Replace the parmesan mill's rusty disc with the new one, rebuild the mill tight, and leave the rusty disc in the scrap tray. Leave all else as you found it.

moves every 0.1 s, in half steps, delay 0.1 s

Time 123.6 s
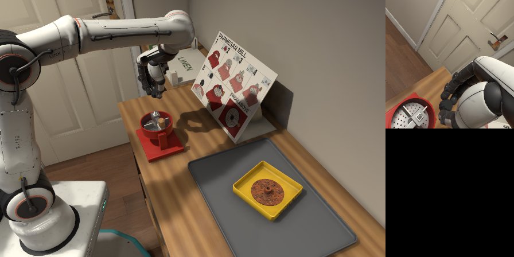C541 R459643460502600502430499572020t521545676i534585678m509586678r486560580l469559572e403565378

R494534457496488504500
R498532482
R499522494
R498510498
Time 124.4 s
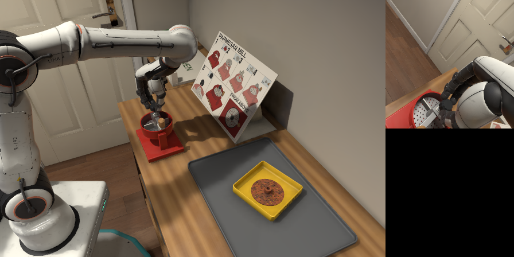C541 R459650455500600500427500568020t521545676i534585678m509586678r486560580l469559572e404565378

R500500496
R501502492
R501506492
R500508496
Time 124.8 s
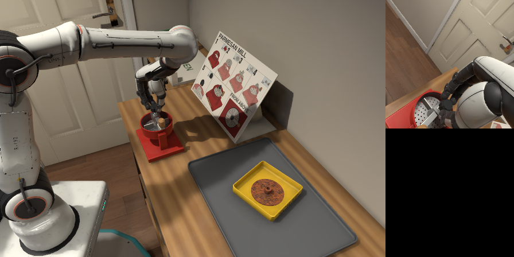C541 R459650454500600500427500568020t521545676i534585678m509586678r486560580l469559572e404565378

R500508498
R498508498
R498510498
R498498498
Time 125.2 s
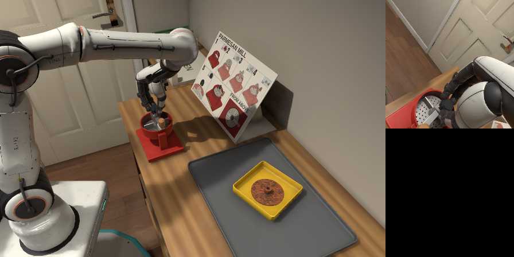C541 R459652454500600500427500568019t521545676i534585678m509586678r486560580l469559572e404565378

hold
hold
Rt502511497m500494497
hold
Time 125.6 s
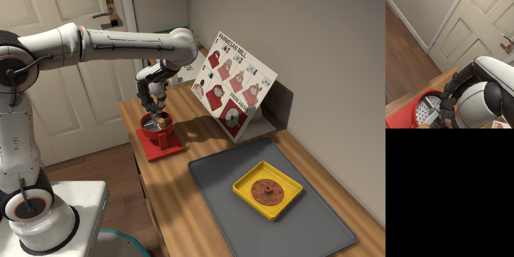C541 R459652454500600500427500568019t521545676i534585678m509586678r486560580l469559572e404565378

hold
hold
R498498500
R498498502
R498500500
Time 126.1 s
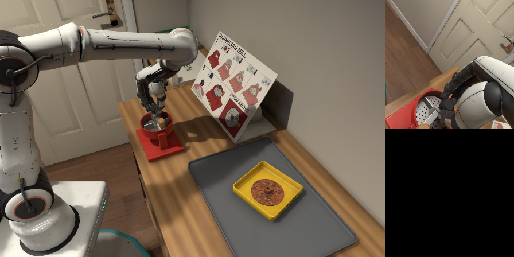C541 R459652454500600500427500568019t521545676i534585678m509585677r486560580l469559572e404565378

R498502498
R498504498
R498504498
R498506498
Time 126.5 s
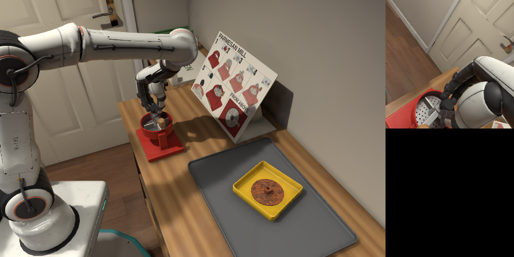C541 R459652454500600500427500568019t522545676i534585678m509585677r486560580l469559572e404565378

R500508498
R500508498
R500506498
hold
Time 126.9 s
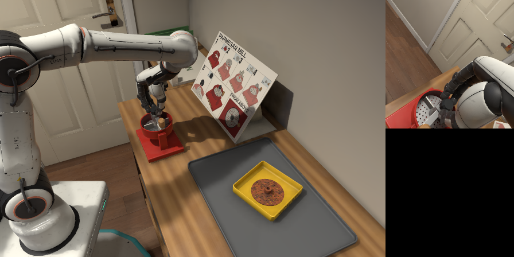C541 R459654455500600500427500568019t522545676i534585678m509586677r486560580l469559572e405566379

Ri498492497m500495498
hold
hold
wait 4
R500496496500538500500
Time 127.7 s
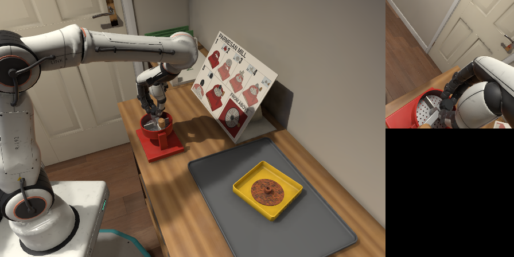C541 R459654455500600500427500568019t522545676i534585678m509586677r486560580l469559572e405566379

R500496496500574500500
R498496496500588498500
R498496496500588498500
R498496496500582496500
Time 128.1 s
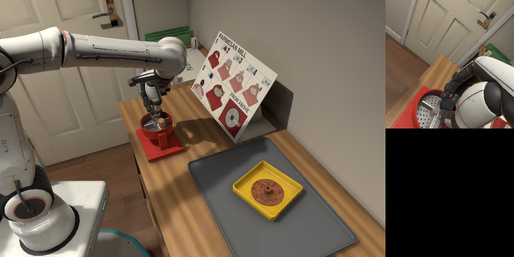C541 R459654455498600499470500595019t521545676i534585678m509586677r486560580l469559572e390562369

R500498496500574496500
R500498496500566496500
R500498496500556496500
R500498496500550496500
